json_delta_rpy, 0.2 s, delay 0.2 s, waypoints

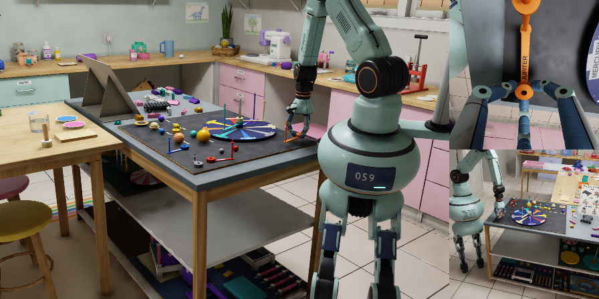R -332 -247 804, 1 1 -100, -88 -48 -1, 27, tips 0 -21 147, 18 10 146, -19 11 147. Base. Camera 1385 -169 1331, -92 -21 -34, -23 97 2

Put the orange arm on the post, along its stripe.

{"arm": {"position": {"x": -7.4, "y": -27.4, "z": 31.1}, "rotation": {"roll": 0.0, "pitch": 0.0, "yaw": -3.5}, "grip": 0.08, "thumb": {"thumb_x": 0.0, "thumb_y": 10.0, "thumb_z": -4.3}, "index": {"index_x": -13.4, "index_y": -7.2, "index_z": -6.7}, "middle": {"middle_x": 14.5, "middle_y": -8.1, "middle_z": -7.6}}, "base": {"forward": 0.5, "left": -0.3, "turn_left": 0.0}}
